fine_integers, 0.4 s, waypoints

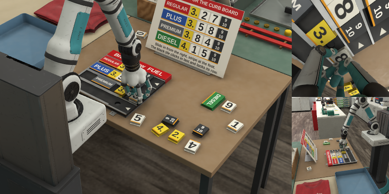R 451 -37 35, 9 -5 -100, -4 -100 4, 43, tips 0 -27 146, -20 7 93, 17 26 148, -18 25 148, 13 4 121. Base. Camera -823 -895 1280, 65 42 -63, 54 -84 0
45149,-3737,3524,30918,-605,1350,4283,0,-2679,14639,-2012,657,9274,1698,2573,14804,-1779,2493,14752,1277,440,12088,0,0,0

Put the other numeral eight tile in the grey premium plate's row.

45082,-2131,3242,30986,-599,768,2816,0,-725,13589,-2012,627,9331,996,977,14127,-1137,922,14100,1448,483,11898,-3,0,0
